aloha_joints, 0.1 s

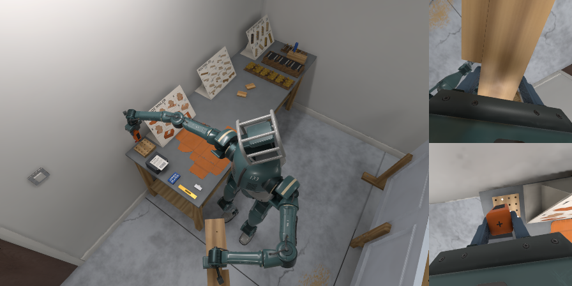R joints 107 76 -121 28 -81 76 -153, 326 -811 237, 4 -21 -98, -97 -23 1, 42. L joints 106 34 -111 86 -76 79 -83, 525 183 248, 1 0 -100, 76 -65 1, 76. Torso joints 482. Base. Camera 672 307 1614, -41 -40 -82, -71 70 1
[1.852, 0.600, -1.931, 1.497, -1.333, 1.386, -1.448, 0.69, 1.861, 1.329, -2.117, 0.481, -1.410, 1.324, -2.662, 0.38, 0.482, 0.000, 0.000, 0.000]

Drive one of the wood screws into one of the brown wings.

[1.854, 0.599, -1.928, 1.494, -1.327, 1.393, -1.450, 0.60, 1.858, 1.330, -2.116, 0.479, -1.407, 1.323, -2.665, 0.29, 0.482, 0.000, 0.000, 0.000]
